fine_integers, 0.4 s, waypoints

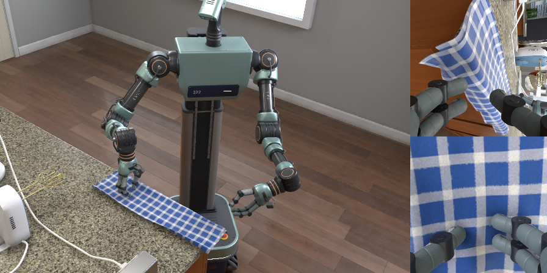R 466 -383 934, 10 2 -99, 73 -68 6, 26, tips 0 -22 145, 12 21 146, -12 21 147. L 638 0 961, 16 -91 -37, -8 -39 92, 22, tips 0 20 145, 12 -19 146, -12 -19 146. Camera 1742 -362 2061, -81 17 -56, 17 98 6
46562,-38290,93431,28560,12505,1618,2579,0,-2179,14541,1152,2088,14635,-1151,2130,14700,63832,-39,96064,19602,246,2050,2177,0,1977,14509,1151,-1922,14647,-1152,-1899,14634

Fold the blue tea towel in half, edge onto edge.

47335,-39278,93077,28385,13004,1615,2665,0,-2230,14591,1152,2031,14708,-1151,2162,14702,63814,19,96071,19594,223,2065,2223,0,1972,14515,1152,-1934,14642,-1152,-1910,14628
